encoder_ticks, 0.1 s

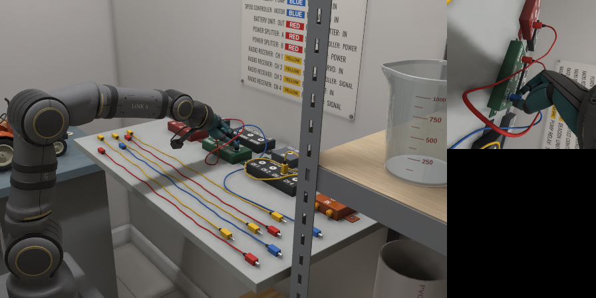R joints 21 2 26 103 0 17 -62, 581 29 44, 58 -47 -67, 64 77 2, 1, tips 12 31 104, 13 50 106, 6 38 53. Torso joints 323. Base. Camera -134 -864 511, 56 73 -39, 80 -61 0
2281,2076,2342,3215,2053,2240,1342,1,12,31,104,13,50,106,6,38,53,323,0,0,2048

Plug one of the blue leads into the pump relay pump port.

2281,2076,2341,3215,2053,2242,1343,3,12,28,104,13,51,106,6,38,53,323,0,0,2048
